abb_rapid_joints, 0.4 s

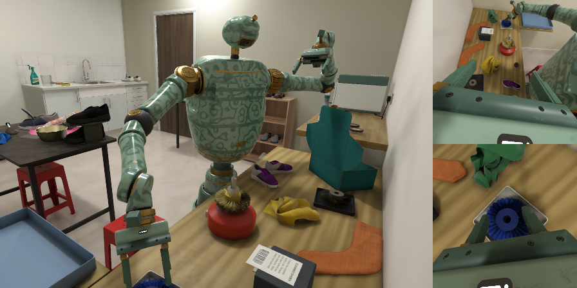R joints 57 54 -58 47 -111 40 -18, 626 -574 78, 63 -7 -77, -10 -99 1, 67. L joints 71 74 -12 134 -81 93 -32, 313 201 505, 30 -74 -60, -94 -32 -8, 110. Torso joints 343. Base. Camera 1029 -669 527, -81 49 -32, 51 86 3
T_ROB_R: MoveAbsJ [57.2,53.8,-57.8,47.2,-111.4,40.5,-18.4], vmax, fine, tool0;
T_ROB_R: g_MoveTo 67.1;
T_ROB_L: MoveAbsJ [71.1,73.9,-12.2,133.9,-81.3,93.3,-32.3], vmax, fine, tool0;
T_ROB_L: g_MoveTo 110.0;
Set_torso [343.1];
Set_base [0.0,0.0,0.0];

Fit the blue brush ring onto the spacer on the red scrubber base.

T_ROB_R: MoveAbsJ [56.4,50.3,-56.6,41.2,-108.3,38.3,-23.2], vmax, fine, tool0;
